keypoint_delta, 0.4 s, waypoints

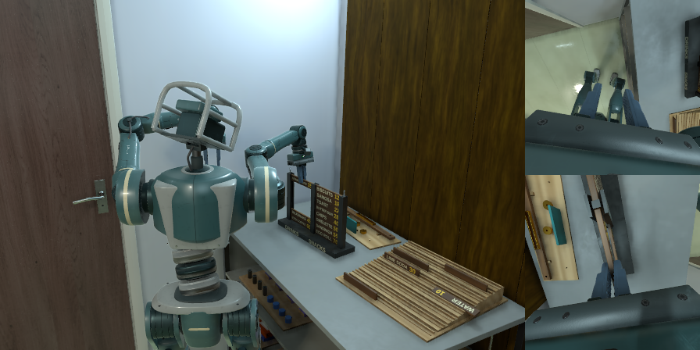R 166 675 1924, 10 98 -15, -84 0 -55, 7. L -206 549 1771, 0 100 0, 100 0 2, 36. Base. Camera 918, 0 32 95, 100 1 0

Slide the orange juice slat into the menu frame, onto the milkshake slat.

R505588492485502512496502520 L500500500500499500500499499 B499500500
